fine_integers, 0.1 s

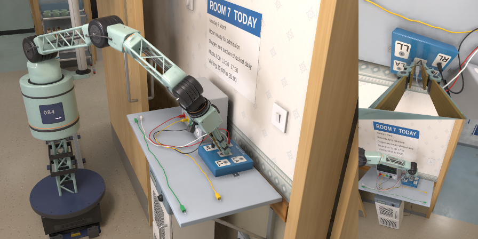R 947 670 73, -10 49 -87, -98 -17 1, 21. Camera 2124 82 883, -84 28 -46, 33 94 -2
94673,66999,7302,-21072,17731,5762,2088

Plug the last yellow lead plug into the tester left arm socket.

94782,66584,7705,-21081,17717,5705,2088
